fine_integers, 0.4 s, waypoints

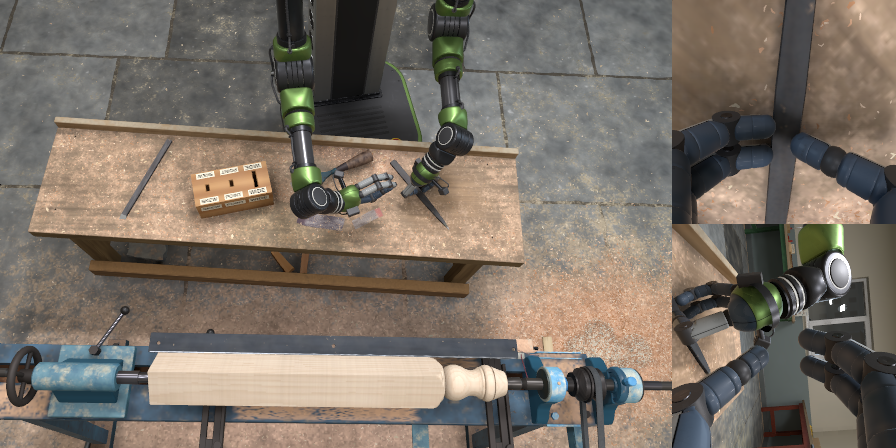R 481 -31 159, -18 98 0, 0 0 100, 23, tips 0 -20 146, 12 19 146, -12 19 146. L 444 90 4, 0 0 -100, 40 -92 0, 10, tips 0 13 129, 12 -14 130, -12 -14 131. Base. Camera 1056 -354 1422, -36 12 -92, 20 98 5
48083,-3063,15889,1850,-21251,-21279,2251,0,-2035,14566,1151,1926,14640,-1151,1926,14640,44367,9012,406,30699,6467,21,1034,0,1321,12853,1152,-1419,13044,-1152,-1426,13063,0,0,0

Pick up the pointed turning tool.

48057,-3063,15900,1853,-21253,-21280,2261,0,-2059,14573,1151,1942,14705,-1151,1942,14705,44434,8999,2586,30697,6472,29,0,0,623,12459,1152,-764,12738,-1151,-823,12758,0,2,0
